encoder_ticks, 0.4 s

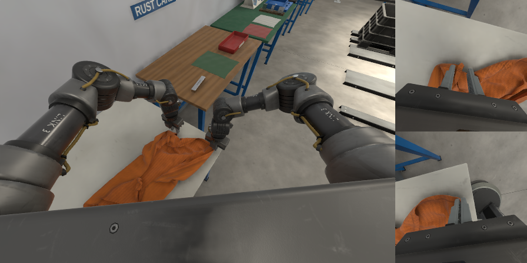R joints 74 17 -112 98 -66 -18 29, 435 -130 42, 0 -1 -100, -63 -78 0, 3. L joints 84 1 -126 67 -54 7 -58, 562 84 58, 0 0 -100, -63 -78 0, 29. Torso joints 851. Base. Head -5 58. Camera 119 -6 732, 53 -5 -85, -9 -100 0
2895,2236,773,3160,1300,1841,2379,3,2999,2062,612,2814,1439,2128,1384,29,851,0,0,2048,1991,2708

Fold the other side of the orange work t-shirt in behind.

2895,2236,773,3160,1299,1841,2379,4,2965,2046,597,2761,1459,2131,1363,29,851,0,0,2048,1991,2708
